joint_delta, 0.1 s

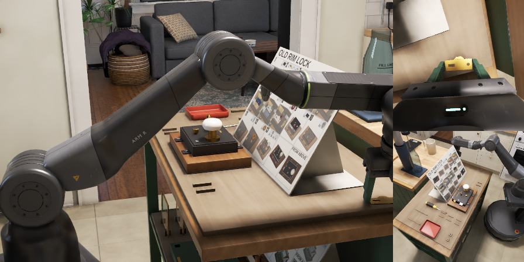R joints 26 66 30 18 82 -84, 721 -319 26, 17 25 -95, 82 -57 0, 67. Torso joints 365. Base. Camera -243 -947 542, 56 77 -31, 80 -60 -2

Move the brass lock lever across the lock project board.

R500497497500507502493 B500500500
